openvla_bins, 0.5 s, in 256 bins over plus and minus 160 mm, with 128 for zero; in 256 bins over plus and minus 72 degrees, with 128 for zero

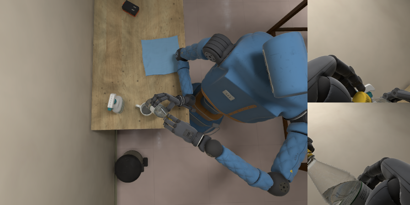R 19 34 957, -79 59 -17, -41 -71 -57, 48, tips 17 13 123, 26 78 125, 6 78 124, -15 78 121. L 84 77 853, -48 -32 82, 74 35 57, 22, tips 16 -30 123, 25 -67 124, 6 -70 124, -14 -63 121. Camera 1206, 1 -15 -99

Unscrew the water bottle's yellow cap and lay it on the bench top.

128 128 128 128 128 128 88 127 129 128 129 129 128 128 128 128 128 128 128 129 128 128 154 145 84 20 128 128 128 128 128 128 128 128 128 128 128 128
